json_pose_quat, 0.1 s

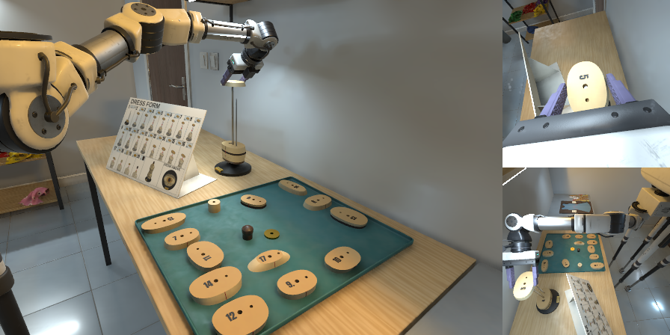R 851 392 345, -3 77 -64, 100 5 0, 72. Base. Camera 280 -532 447, 54 76 -37, 82 -57 2
{"arm": {"position": [0.851, 0.392, 0.345], "rotation": [0.306, -0.625, -0.655, -0.294], "gripper": 0.072}, "base": [0.000, 0.000, 0.000]}

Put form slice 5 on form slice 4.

{"arm": {"position": [0.851, 0.392, 0.337], "gripper": 0.068}}
